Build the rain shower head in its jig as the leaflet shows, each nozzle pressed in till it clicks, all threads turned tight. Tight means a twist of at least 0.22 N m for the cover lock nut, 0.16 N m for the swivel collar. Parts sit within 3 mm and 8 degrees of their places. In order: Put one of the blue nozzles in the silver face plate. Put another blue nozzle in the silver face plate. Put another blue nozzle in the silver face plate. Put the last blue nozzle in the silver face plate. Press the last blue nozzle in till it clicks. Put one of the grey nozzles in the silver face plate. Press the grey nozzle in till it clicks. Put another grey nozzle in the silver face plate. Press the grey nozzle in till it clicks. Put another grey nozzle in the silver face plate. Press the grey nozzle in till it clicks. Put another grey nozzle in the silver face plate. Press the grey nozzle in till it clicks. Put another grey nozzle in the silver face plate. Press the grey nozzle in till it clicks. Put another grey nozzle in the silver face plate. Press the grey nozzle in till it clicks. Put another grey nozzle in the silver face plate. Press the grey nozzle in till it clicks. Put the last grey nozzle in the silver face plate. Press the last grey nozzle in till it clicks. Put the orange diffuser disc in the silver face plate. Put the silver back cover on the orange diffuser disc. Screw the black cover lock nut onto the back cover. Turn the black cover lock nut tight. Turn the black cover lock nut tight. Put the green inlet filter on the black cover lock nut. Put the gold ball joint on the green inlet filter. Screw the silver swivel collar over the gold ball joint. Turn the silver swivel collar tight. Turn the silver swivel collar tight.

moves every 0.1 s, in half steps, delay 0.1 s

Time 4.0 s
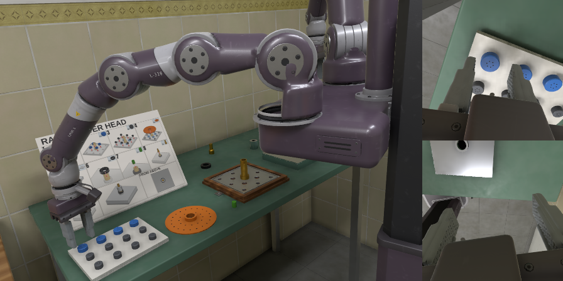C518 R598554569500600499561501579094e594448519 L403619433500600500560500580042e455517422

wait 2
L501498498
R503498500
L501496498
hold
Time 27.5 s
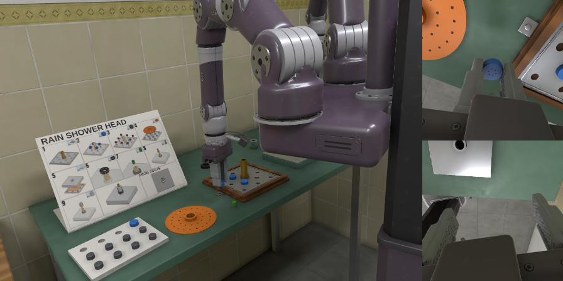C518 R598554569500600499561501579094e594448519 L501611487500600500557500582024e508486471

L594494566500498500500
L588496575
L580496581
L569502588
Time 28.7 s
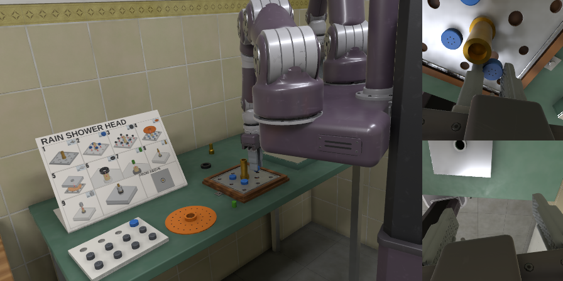C518 R598554569500600499561501579094e594448518 L529616517500600500556500583024e530498481

L503526497
L501528498
L500522497
L500518497
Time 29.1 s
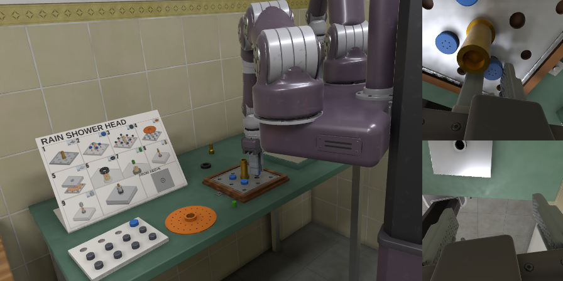C518 R598554569500600499561501579094e594448518 L529621517500600500556500583024e530503482

L500514497
L500512497
L500516497
L501518498
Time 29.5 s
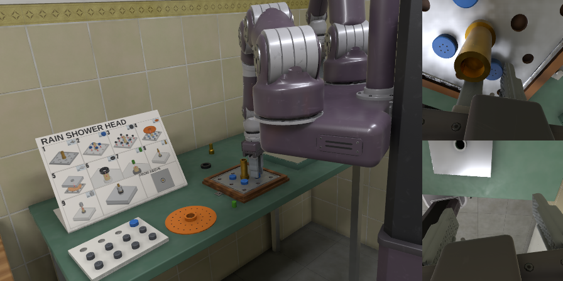C518 R598553569500600499561501579094e594448519 L529622517500600500556500583024e530505482

L501520498
L501524498
L500524497
L501516498
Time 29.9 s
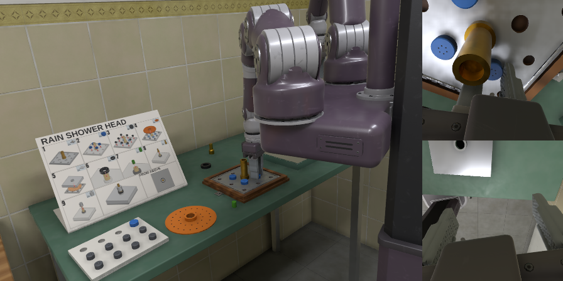C518 R599553569500600499561500579094e594449519 L529623517500600500556500583024e530506482

L501512498
L501510498
hold
hold
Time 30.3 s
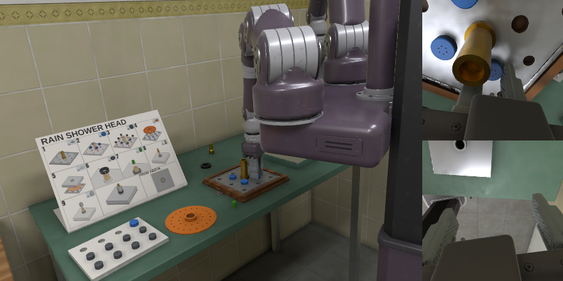C518 R598554569500600499561501579094e594449519 L529623517500600500556500583024e530506482

L501504498
L501500498500500500510
L501498498
hold
hold
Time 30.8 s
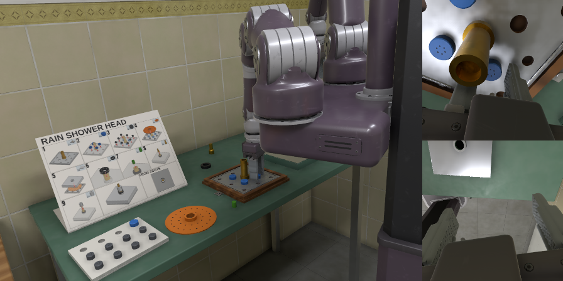C518 R598554570500600499561501579094e594448519 L529624517499600500556500583034e530506482

L500496494
L500486497
L497476495500500500508
L487470475500504500500
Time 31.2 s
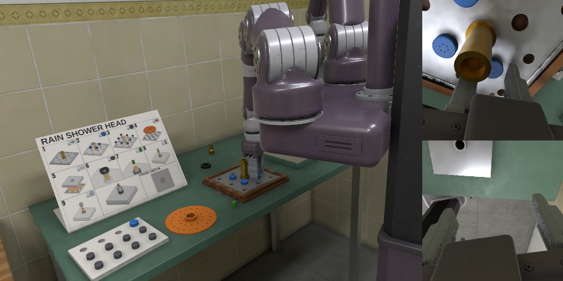C518 R598554569500600499561501579094e594448518 L528620516500600500556500583042e530503482

L475470449500508500500
L461476426500512500500
Re500504503 L449486413498514499500e458460487
L435492414498514499500
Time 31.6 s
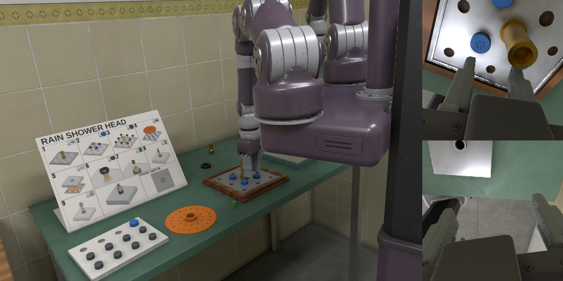C518 R598554569500600499561501579094e594448518 L521617504500600501562500578042e524494479

L423494421500514500500
L413494432499516502500
L410492439499516502500
L406492444500514500500
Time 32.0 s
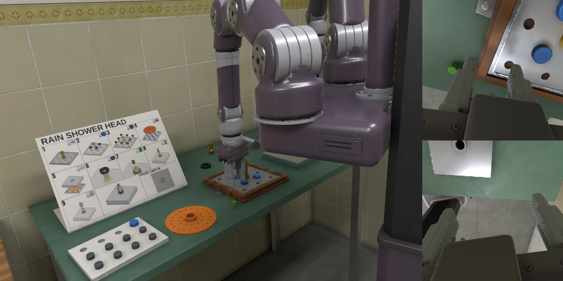C518 R598554569500600499561501579094e594449518 L504615490500600500571500571042e509490474

L405494448500514500500
L402494451499514502500
L401494453499514502500
L399494454500514500500
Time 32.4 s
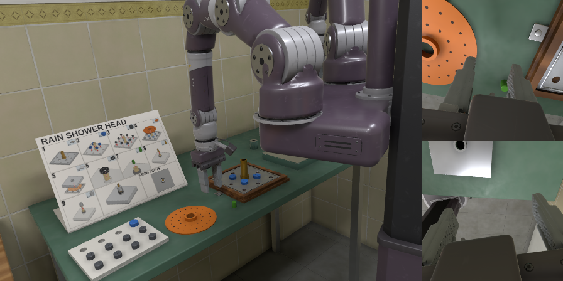C518 R598554569500600499561501579094e594449518 L484614480500600500577500563042e493489465

L399494457500516500500
L399492457499516502500
L397492457499514502500
L398494456499514502500
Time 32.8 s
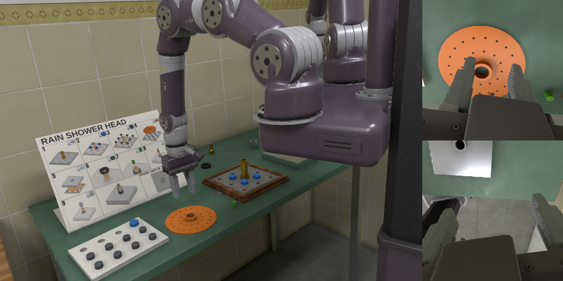C518 R598554569500600499561501579094e594449519 L463613471501600500584499555042e480490455

L398496456500514503500
L397498457500514503500
L401502458500514500500
L413514463500514500500
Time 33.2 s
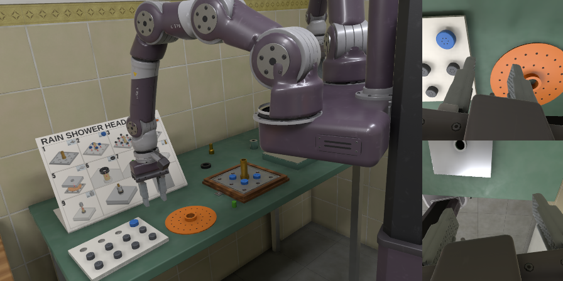C518 R598554569500600499561501579094e594449519 L443613462501600500589499546042e469493445

L429528469499512502500
L452538479500510503500
L474540488500506503500
L488526495
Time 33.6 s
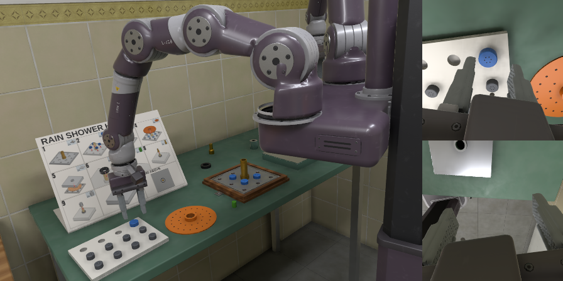C518 R598554569500600499561501579094e594449518 L432620458501600500592499539042e464503441

L497510497
hold
hold
L500510500
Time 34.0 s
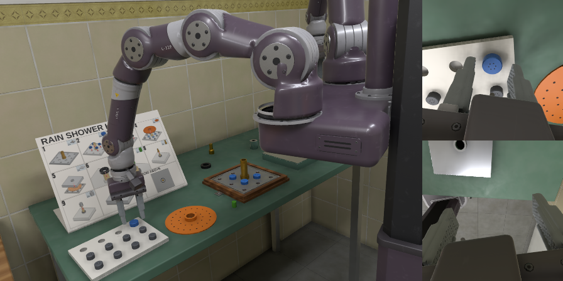C518 R598554569500600499561501579094e594449518 L431621458500600500592500539042e464504441

L500520500
L501516498
L501506498
hold
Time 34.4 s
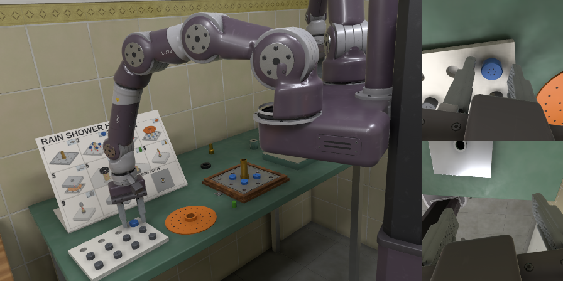C518 R598554569500600499561501579094e594449519 L431624458500600500592500539042e464507441

L501498498500500500460
L501498498500500500460
L501498498500500500460
hold
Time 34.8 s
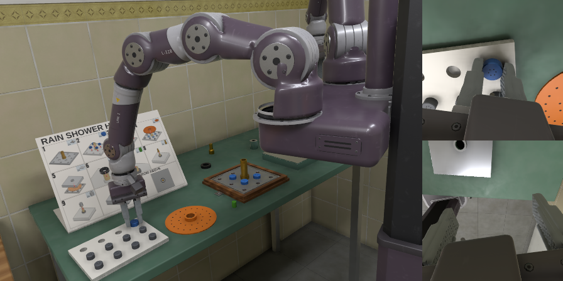C518 R598554569500600499561501579094e594449519 L432624458500600500592500539024e464507441

L501496498
L501486498
L503474503
L520468520500502500500
L541470541
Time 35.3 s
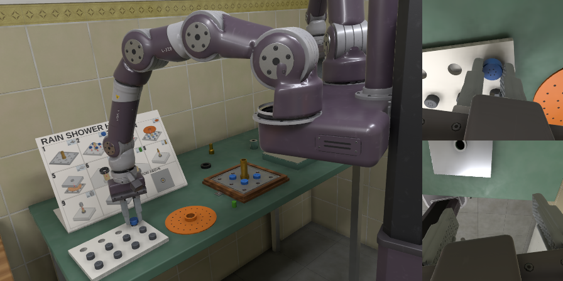C518 R598554569500600499561501579094e594449518 L432621459500600500592500539024e465503442

L562476563
L574482576
L578488581501502498500
L578490581
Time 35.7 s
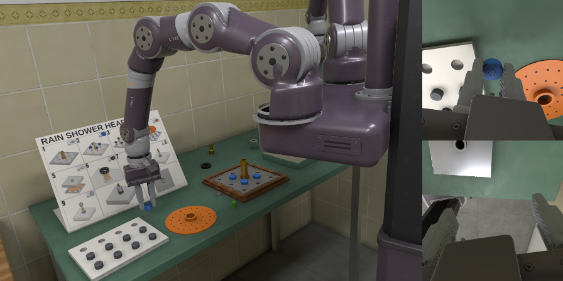C518 R598554569500600499561501579094e594449518 L447616475499600500592501538024e474498453

L578490581501502498500
L578490581
L578490581
L578492581501502498500
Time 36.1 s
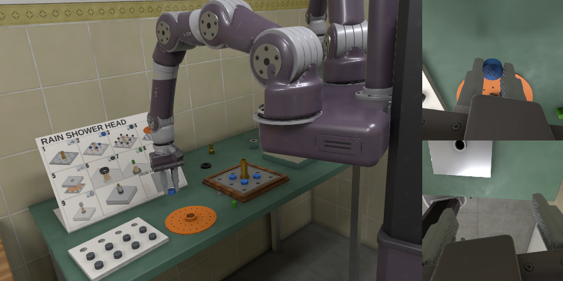C518 R598554569500600499561500579094e594449518 L461615490500600500593501538024e485497464

L579492583
L580492581
L580490578500502500500
L583490575
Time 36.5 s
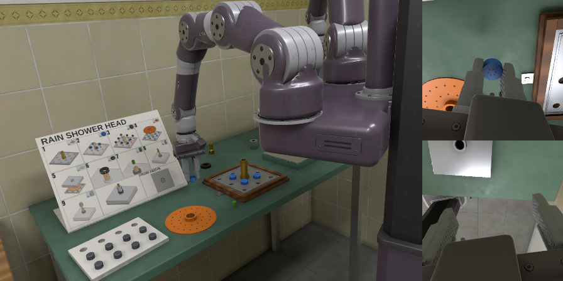C518 R598554569500600499561501579094e594449518 L477613507500600500593500537024e498499473

L585490572501502498500
L591490566
L597490559501502498500
L601492549
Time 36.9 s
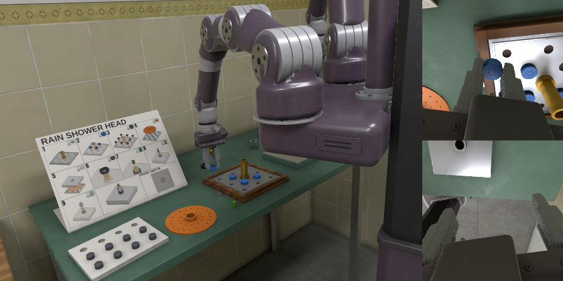C518 R598554569500600499561501579094e594449518 L495611522500600499593501536024e511501479

L601498530
L597506516501502498500
L574520507
L546530503
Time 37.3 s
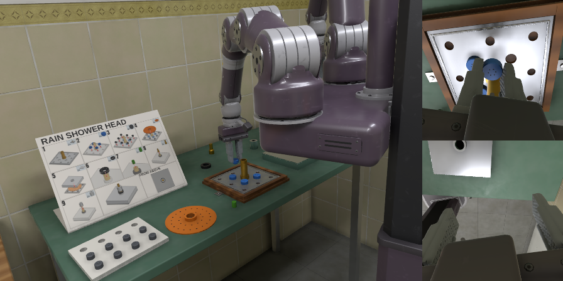C518 R599554569500600499561501579094e594449518 L517613529500600500594501534024e523504482

L518522500
L504508498
hold
hold
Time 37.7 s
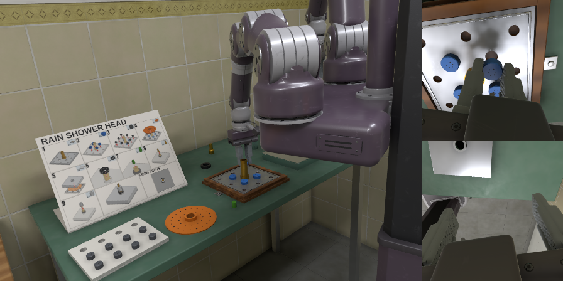C518 R598554569500600499561501579094e594449518 L520616529500600500594500534024e524506483

hold
hold
L500510497
L500524497
L500526497
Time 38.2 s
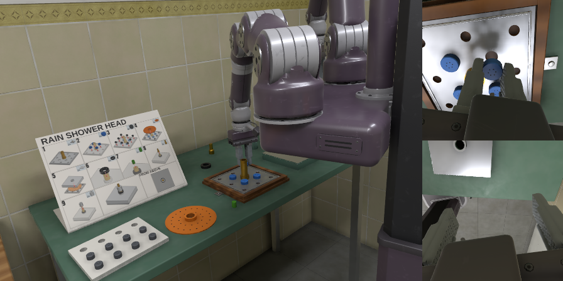C518 R598554569500600499561501579094e594449518 L520617529500600499594500534024e524509483

L500520500502500501500
L500516500
L500514497
L501512496
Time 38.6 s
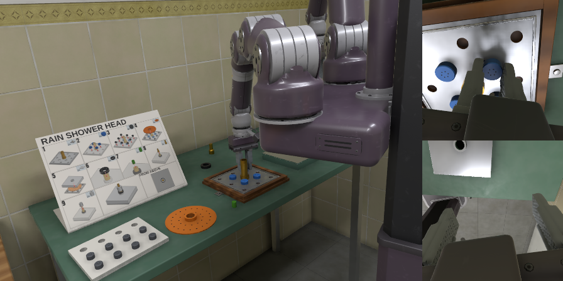C518 R598554569500600499561501579094e594448518 L520622529500600500594500534024e524512483

L500516497
L501518498
L501522498
L501524498
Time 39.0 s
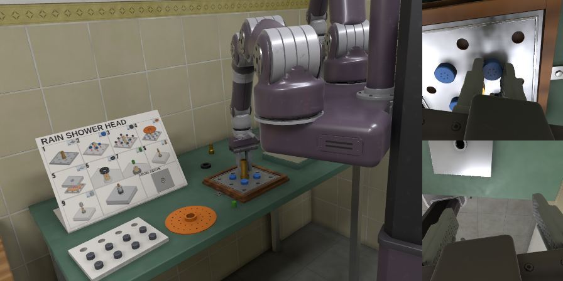C518 R598553569500600499561500579094e594449519 L519622529499600500594501534024e525514483

L501522496
L501516496
L502512494
hold
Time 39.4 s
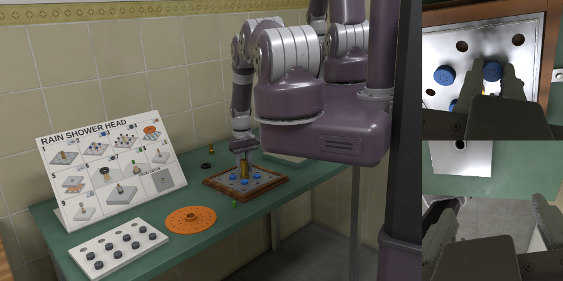C518 R599554569500600499561501579094e594449519 L519623529499600500594501534024e524514483

hold
hold
L502504494
L502498494498500499510
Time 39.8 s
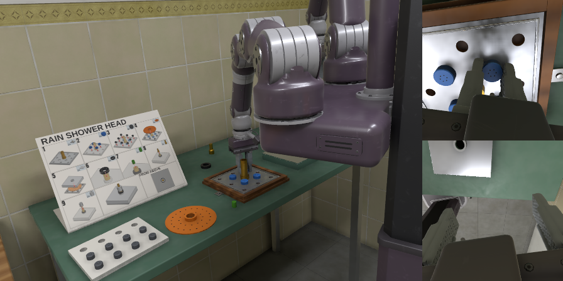C518 R598554569500600499561501579094e594449519 L519623529499600500594501534024e525514483

hold
hold
L501496496
L500494497
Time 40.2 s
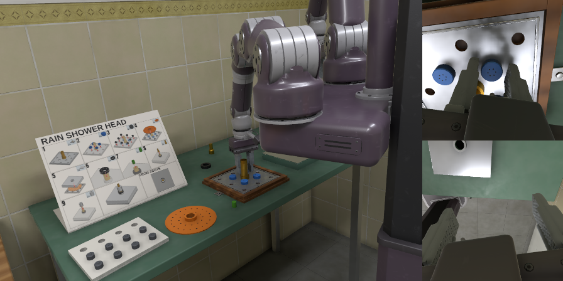C518 R598554569500600499561501579094e594449518 L520623529500600500594500534034e525513483

L500482497
L500470500
L500474500
L501488496
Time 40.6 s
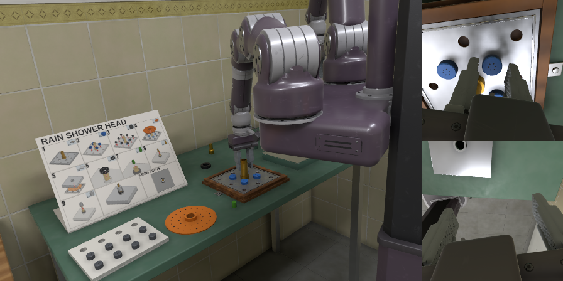C518 R598554569500600499561501579094e594449518 L520619529500600500594500534034e524509483

hold
L500498497501500498466
L500500497
hold
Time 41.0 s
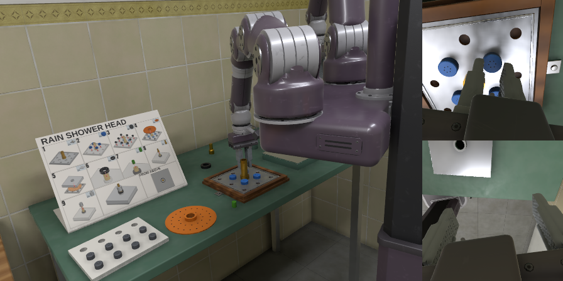C518 R598554569500600499561501579094e594449518 L520619529500600500594500534000e524509483

hold
hold
L500506497
L500514497
L500524497
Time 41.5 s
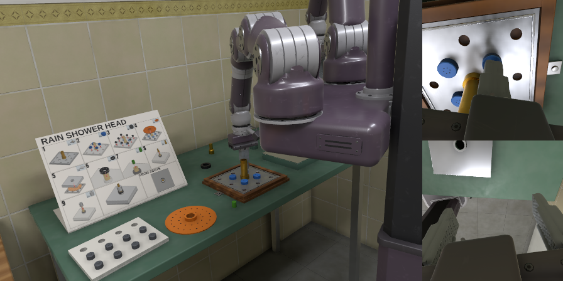C518 R598554569500600499561501579094e594449518 L520620529500600500594500534000e524511483

L501526498
L501526498
L500520503502500501500
L499512502
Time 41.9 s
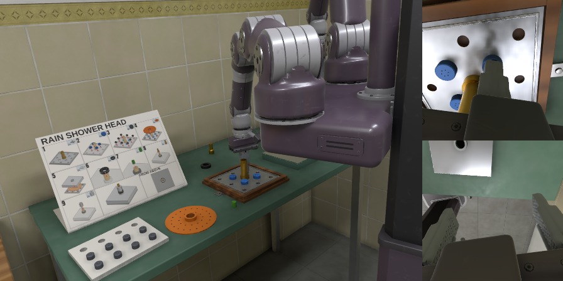C518 R599553568500600500561500579094e594449519 L520622528500600500594500534000e524513483

L499506502
hold
hold
hold
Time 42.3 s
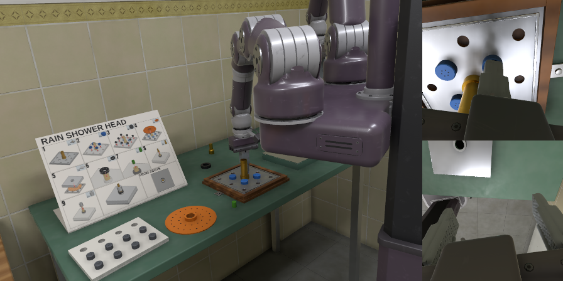C518 R599554569500600499561501579094e594449518 L520622528500600500594500534000e524512483

L499504502
hold
L499494502
L497480500503500500536
L484456494
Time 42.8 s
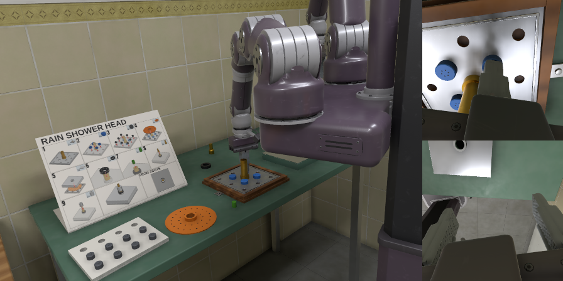C518 R598554569500600499561501579094e594449518 L519621529500600500594500534000e524510483

L466440484500496500500
L434448472500494500500
L408466462500494500500
L396486451498494499500
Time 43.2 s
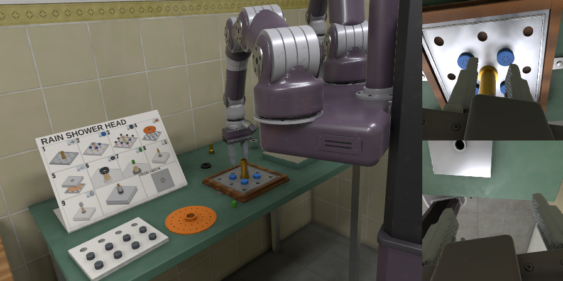C518 R599554569500600499561501579094e594449518 L510611525500600501593500537036e516500480

L397498444497492500500
L401504434499492502500
L406502425500494503500
L412500418502494501500
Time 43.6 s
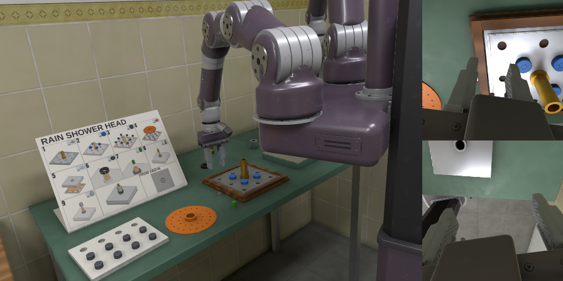C518 R598554569500600499561501579094e594449518 L489611514501600500591499542036e502497474

Re500504503 L416502413500494500500e434482466
L421504412499494502500
L422504410499494502500
L425502407499492502500
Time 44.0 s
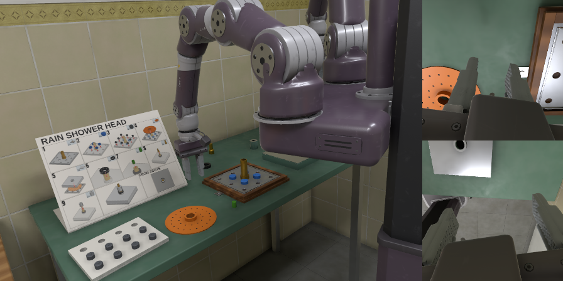C518 R598554569500600499561501579094e594449518 L471612496500600501589499545036e489494466

L426502406499492502500
L426502406499494502500
L426504406499494502500
L426504406500494500500
